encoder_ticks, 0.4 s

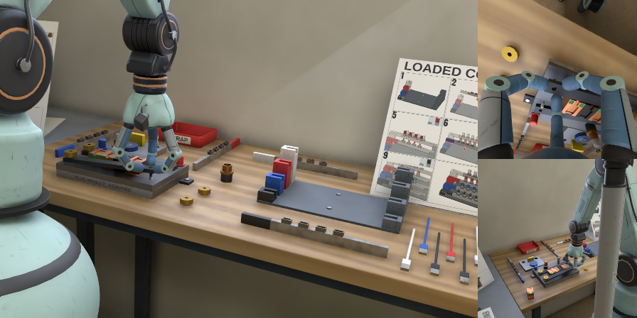R joints 3 17 135 1 21 -87, 323 -18 46, 0 0 -100, 13 99 0, 23, tips 0 -22 132, 16 7 132, -17 8 132. Torso joints 286. Base. Camera -483 -500 381, 89 34 -31, 37 -92 7
2082,2243,3586,2060,2282,1061,23,0,-22,132,16,7,132,-17,8,132,286,0,0,2048

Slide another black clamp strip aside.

2081,2237,3596,2060,2277,1072,9,0,-17,129,5,6,126,-6,4,125,286,0,0,2048
